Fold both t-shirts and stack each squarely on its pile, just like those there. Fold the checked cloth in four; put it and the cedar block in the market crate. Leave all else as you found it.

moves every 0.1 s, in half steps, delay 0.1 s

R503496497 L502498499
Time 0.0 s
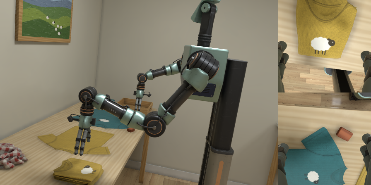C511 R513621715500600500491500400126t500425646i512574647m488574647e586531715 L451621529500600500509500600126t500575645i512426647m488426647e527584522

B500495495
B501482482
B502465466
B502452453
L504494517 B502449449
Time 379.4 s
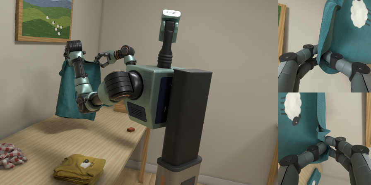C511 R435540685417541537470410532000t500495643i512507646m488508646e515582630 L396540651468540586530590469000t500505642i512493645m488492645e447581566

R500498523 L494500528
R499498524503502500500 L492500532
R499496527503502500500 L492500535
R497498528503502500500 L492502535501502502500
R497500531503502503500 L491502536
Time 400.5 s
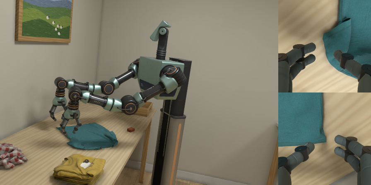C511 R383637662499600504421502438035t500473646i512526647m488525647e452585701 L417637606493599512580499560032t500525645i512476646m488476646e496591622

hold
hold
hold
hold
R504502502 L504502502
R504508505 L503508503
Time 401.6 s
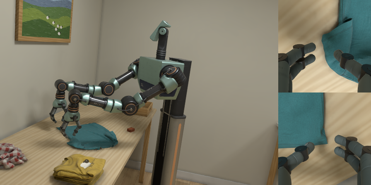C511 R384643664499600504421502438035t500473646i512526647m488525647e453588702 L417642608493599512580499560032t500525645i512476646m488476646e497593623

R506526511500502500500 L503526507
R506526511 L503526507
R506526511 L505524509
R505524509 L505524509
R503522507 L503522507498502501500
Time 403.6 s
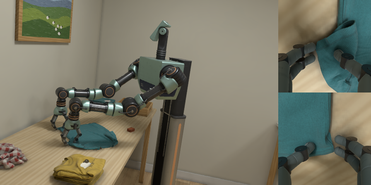C511 R385655667499600504421502439035t500473646i512525647m488525647e455591705 L417654611493599512581499559032t500525645i512476646m488476646e499595625

R504506502t500501500 L503506503
R504506502
hold
Lt500501501
Lm500500501
hold
Lm500500501
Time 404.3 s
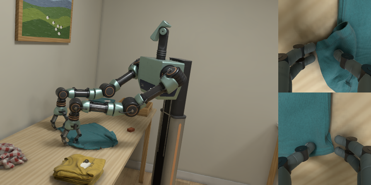C511 R385655667499600504421501439035t500473646i512525647m488525647e454590705 L417655611492599511581500559032t500525645i512476646m488476647e499595625

Rt500503499i500498500m500498500 L504506502502500499500t500498500i500501500m500501500
R505508503t500508498i500495499m500494499 Lt500493498i500505499m500505499
R507506505502500499500t500514495i500489497m500490497 L505506503t500487496i500510497m500510497
R509506505t500520493i500483495m500485495 L507506505502500499500t500482494i500514496m500515496
R508504506503500497500t500520492i500483495m500484495 L508504506503500497500t500482492i500514495m500516495
R507502505t500512496 L509502505t500489495i500510497m500511497
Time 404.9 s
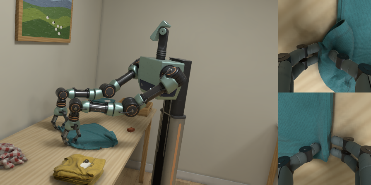C511 R385655667499600504421502439012t500487641i512516644m488515644e455591705 L417655611493599512581499559011t500513642i512485644m488484644e499595625

R507500505502500499500t500506499i500493499m500493499 L508500504502500499500t500495499i500506499m500506499
R508502504t500503500i500496500m500496500 L505502503t500501502i500501501m500501501
R509504505t500504500m500495499 L505502503t500503503i500500502m500499502
R508506506500500497500t500503500i500496500m500496499 L507504505t500502502m500500501
R508506506t500505499i500495500m500494499 L508506506t500498500i500503499m500502500
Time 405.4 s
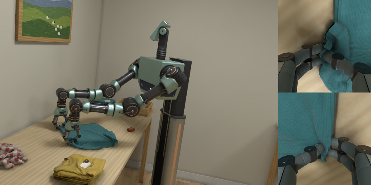C511 R386655668500600505421503439001t500493641i512511643m488510644e455592705 L418655612494599513581498559000t500507641i512491644m488491643e499596625

R508506506i500494499 Li500504499m500503500
R511508507t500509496i500490497m500490496 L508506506t500494498i500507498m500506499
R511508507m500491496 L508506506t500494498m500506499
R511506507t500514493i500487495m500487494 L511506507t500488494i500511495m500511497
R511506507i500486495m500486494 Lt500488494i500512495
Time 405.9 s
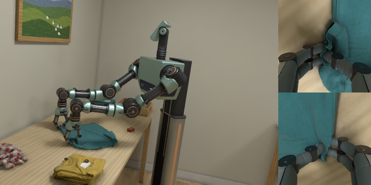C511 R387655669501600505421503439000t500493642i512510644m488510645e456593705 L419655612493599513581498559000t500505641i512492644m488492643e500596626

R511506507t500516491i500485494m500484493 L509506505t500485492i500514494m500513495
Rt500517491i500484494 L509506505t500484491i500515493m500513494
R508508506 L508506506m500514494
R507506505i500484493 L507506505
Rt500517490i500483493m500484492
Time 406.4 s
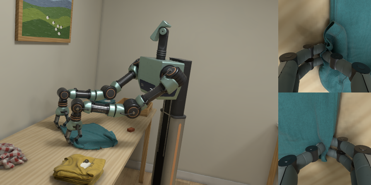C511 R388655669501600504421503439000t500494642i512510645m488509645e457594706 L420655613494599513581498559000t500504641i512493645m488493643e501598627

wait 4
R507502502 L506502501
R507498502 L507496499503502497500
R507492499500500503500 L507488497504502499500t500484491
R507484499 L508478494506502501500
R507476497498500504500t500518490m500483492 L508470494506502501500t500486492i500514494m500512495
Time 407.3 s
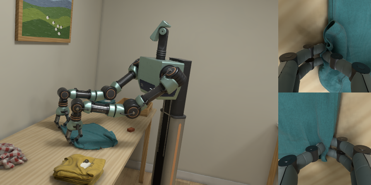C511 R389655670500600504421503439000t500493642i512510645m488509645e459596706 L421654613495599515581496558000t500504641i512493645m488494644e501598626

R506470495497500503500 L511468494506502501500t500491496i500509496m500507497
R508468494495500504500 L509462492506502501500t500496499i500505498m500503499
R508466494495500504500i500483492 L510460490508504501500m500504499
R508464494497500505500 L508456488508504501500
R508460494497500505500 L511454488507504502500t500495498i500506498
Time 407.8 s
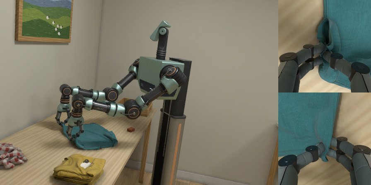C511 R390647668497600501420498439000t500494642i512510645m488509645e461598706 L423645611494598521583493555000t500505642i512492645m488493645e502598623

R509460492494500505500 L511452491507504505500
R509458492492500506500 L512450490506506508500
R509456492492500506500 L512450490503506510500i500507497m500505498
R509456492494500508500 L512448490501506514500
R508458494492500506500 L514452491500506516500
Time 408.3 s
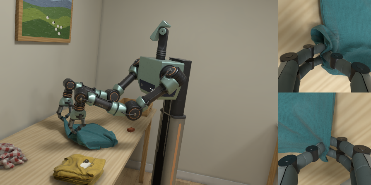C511 R391636666491600495421490440000t500494642i512509645m488509645e464600705 L425633608489596525586496551000t500505643i512493645m488493645e504599620

R508460494491500508500 L514452491500506518500
R508460494491500508500 L512452490496504521500
R509460495491500508500 L514452491495504522500
R508460494491500508500 L512456493492504522500
R508460494489500509500 L512454493492504525500
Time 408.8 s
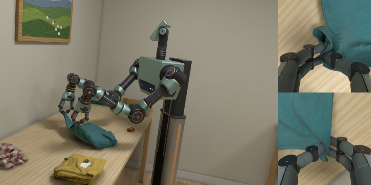C511 R393627664485598489422481441000t500494642i512509645m488509645e466602705 L427622605475594524587511548000t500505643i512493645m488493645e507603620

R508460494489498509500 L511454494490504526500
R507460497489498509500 L512452493489502524500
R507458497489500509500 L512450493489502524500
R507456497489500509500 L512450493489502524500
R508454494488498510500 L512446493489500524500
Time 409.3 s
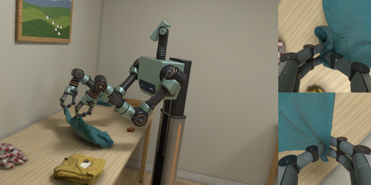C511 R394616662477595478424468443000t500494642i512509645m488508645e468603704 L430608603453587516582537543000t500505643i512493645m488493645e513608621

R508454494488498510500 L512444493488498523500
R508452494488498510500 L512442493488498523500
R508448494486496511500 L509440492488498520500
R508446494486496511500 L511438491488498520500
R508448494486496511500 L511436491488498520500
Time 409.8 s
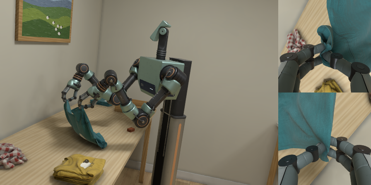C511 R395605660469590468429456445000t500494642i512509645m488508645e469603704 L432595601438578508573555540000t500505643i512493645m488493645e514609622

R509444492486498511500 L514434491488496517500
R511444494486498511500 L512434493488496517500
R509444495486498511500 L511436494490496516500
R506444495487498513500 L509434492490496516500
R506444495487498513500 L509432495490496516500
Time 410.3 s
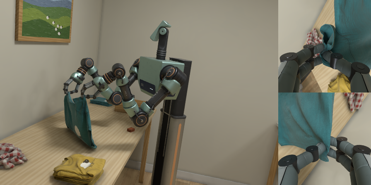C511 R397591658461582457435443450000t500494642i512509645m488508645e469603703 L434579598426567498562570535000t500505643i512493645m488493645e512607621

R506444498489498512500 L509434495489496514500
R504442499489498512500 L506432498489496514500
R503444500489500512500 L506434501490498513500
R504446502489500512500 L504434502490498513500
R504446502490502513500 L504436502490498513500
